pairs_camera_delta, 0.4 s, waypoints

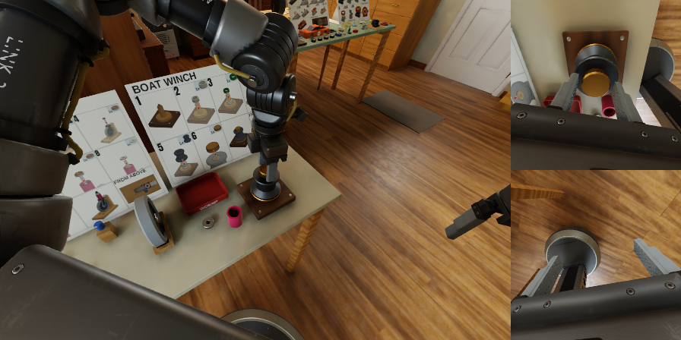R 414 125 357, 0 67 74, 95 23 -21, 110. L 29 -4 530, 0 67 74, 30 71 -64, 51. Base. Head 18 48. Camera 1288, 0 -67 -74

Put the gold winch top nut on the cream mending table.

R: position x=+0 y=+0 z=+0 | L: position x=+0 y=+0 z=+0 rotation rx=+0.0 ry=-0.1 rz=-0.1 grip=-40 | base forward=+0 left=+0 turn_left=+0.0 | head pan=-0.1 tilt=+0.0
